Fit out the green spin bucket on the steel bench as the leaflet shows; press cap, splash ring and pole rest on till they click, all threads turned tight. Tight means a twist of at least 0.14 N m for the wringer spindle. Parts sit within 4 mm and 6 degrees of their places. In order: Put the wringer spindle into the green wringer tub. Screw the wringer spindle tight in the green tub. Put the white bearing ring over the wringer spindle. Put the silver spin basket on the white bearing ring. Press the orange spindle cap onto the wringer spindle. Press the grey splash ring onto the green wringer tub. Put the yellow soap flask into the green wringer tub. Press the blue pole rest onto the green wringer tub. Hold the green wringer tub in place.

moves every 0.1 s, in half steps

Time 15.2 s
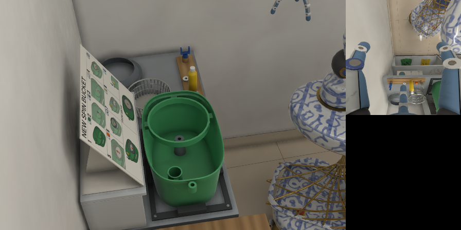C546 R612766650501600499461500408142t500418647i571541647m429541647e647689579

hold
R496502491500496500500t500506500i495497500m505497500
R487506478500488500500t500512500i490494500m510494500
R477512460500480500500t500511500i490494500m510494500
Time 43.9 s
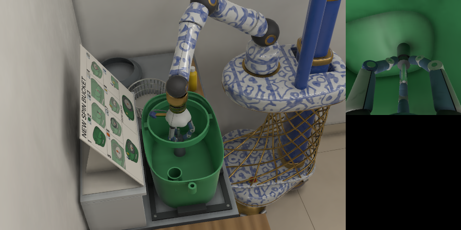C546 R493821531500600500556500583024t500480646i519510646m483510646e519722599

R500500500500556500500t500513494i483491491m517489491
R500498500500578500500m515490492
R500498500500592500500i482491490m516490491
R500498500500600500500t500514494i480490489m518489490
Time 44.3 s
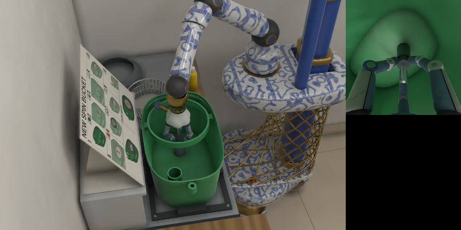C546 R493821531500600500594500535023t500481646i518509646m484509646e522719596

R500498500500602500500t500516492i478489487m520488488
R500498500500600500500t500517491i477489486m521488487
R500498500500600500500
R500498500500602500500
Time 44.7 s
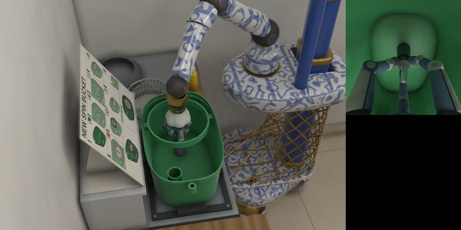C546 R493821531500600500592500460022t500481645i518509646m484509646e527717592

R502498499500602500500
R502498499500600500500
R502498499500600500500
R500498500500600500500
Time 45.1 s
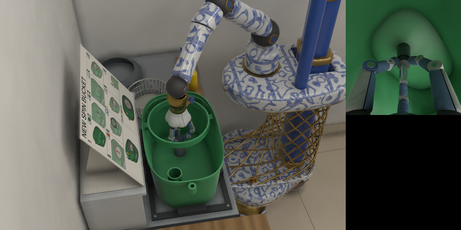C546 R493821531500600500538500408022t500481645i518509646m484509646e531715588

R500498500499600498500
R502496499497602500500
R502496499500602500500
R500498500500600500500
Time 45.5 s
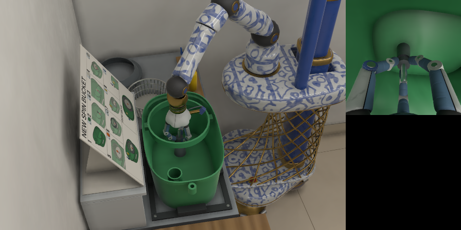C546 R493822531500600500463500407022t500481645i518509646m484509646e536714584

R500498500500600500500
R500496500500600500500
R500496497500600500500e525498477
R500498497500602500500
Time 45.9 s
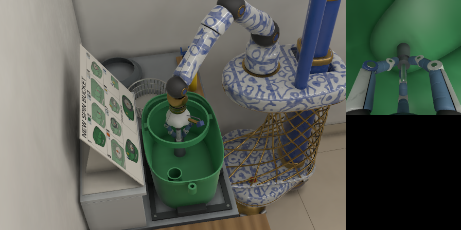C546 R493822531500600501409500458022t500481645i517510646m484509646e540714580

R502496499497602500500
R502496499497600500500
R500496500500600500500
R500496500500602500500
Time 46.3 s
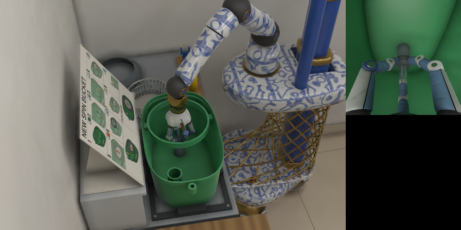C546 R493822531500600500406500533022t500481645i517510646m484509646e545714575

R502496499500596500500
R502496499500574500500
R500496500498550501500
R500496500498538501500
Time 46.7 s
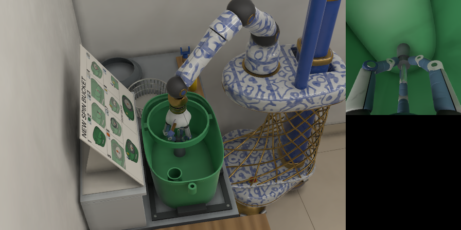C546 R493822531500600500434500575022t500482645i518509646m484510646e548715572

R500496500500536500500
R500496500500536500500i475490486
R500496500500536500500
R500496500500536500500
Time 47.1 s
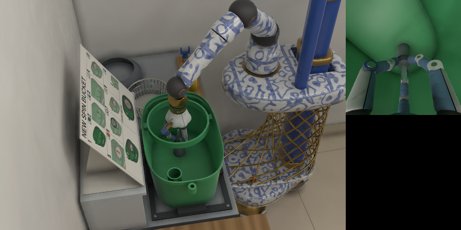C546 R493822531500600500457500590022t500482645i519508646m486512645e549715571

R500496500500536500500i474492485m518484487
R500496500500538500500
R500496500498536501500t501515492i473494485m517482487
R500496500498526501500
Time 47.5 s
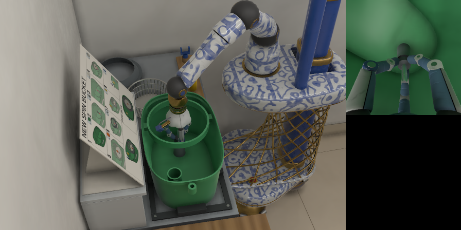C546 R493822531500600500481500598022t500483645i519507646m487513645e551716569

R500496503500518500500t501515493i472495485m516480488
R500496503500514500500
R500496500500514500500
R500496500500514500500t501515492i471496485m515479487
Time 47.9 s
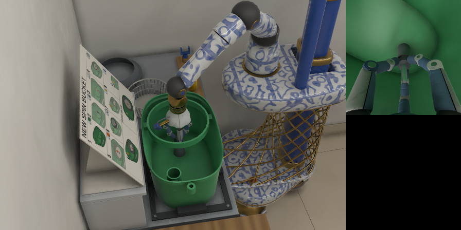C546 R493822531500600500492500600021t500483645i519507646m487513646e551716569

R500496500500512500500
R501496502500512500500t501515492i471497485m515478487
R500496500500514500500
R500496500500514500500
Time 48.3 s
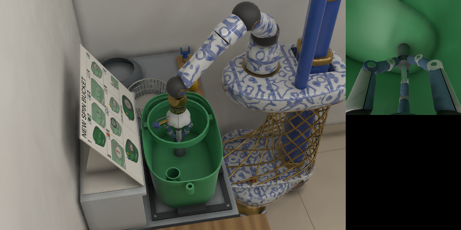C546 R493822531500600500500500600021t500482645i518507646m486513646e552716568

R500500500500498500500t501515493i471498485m515477487
hold
Rt501515493i471499485m515476487
Rt501515492i471499485
hold
Rt501513493i475498487m513479488
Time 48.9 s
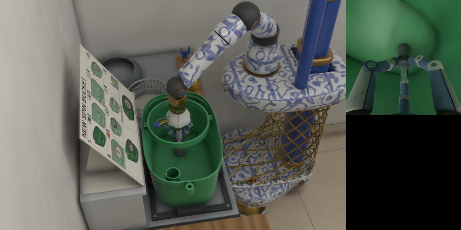C546 R493822531500600500497500600021t500482645i517509645m486512646e551716568

R501500502500500500500t500506497i490498496m507492496
R501500502500496500500t500499500i501500500m500500501
Rt500499500m499501500
R500500500t500499500i501501500m498501500
R500500500500500500500t500498500i501501500m498501500
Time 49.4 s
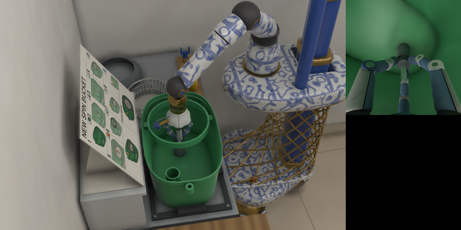C546 R493822531500600500495500600026t500480646i519510646m484513646e551716568

Rt500496500i503503500m495502500
Rt500493500i506505500m492502500
Rt500494501m493501500
Rt500496501i503502501
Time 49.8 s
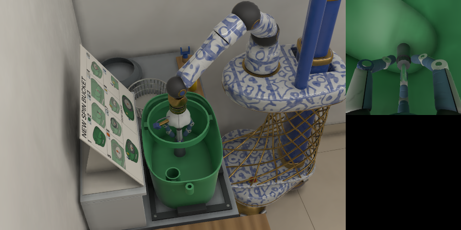C546 R493822531500600500495500600039t500473646i524514646m477515647e551716568

R500488500
R500466500t500499500m499500500
R501440504
R500418514500504500500
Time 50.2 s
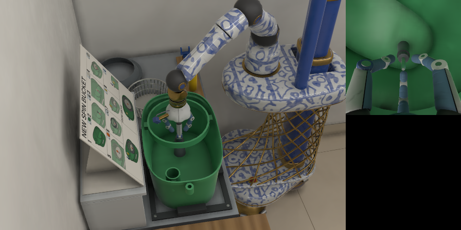C546 R494812531500600500495500600041t500472646i525514647m476515647e553713571

R503408532500506500500
R504410554500506500500
R507420571502508499500
R507434586502508499500
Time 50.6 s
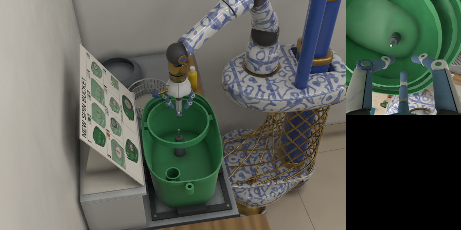C546 R494794544500600500501500600041t500472646i525514647m476515647e559703582

R507448596502508499500
R507460603500508497500
R506476606500508497500
R504492610502506499500
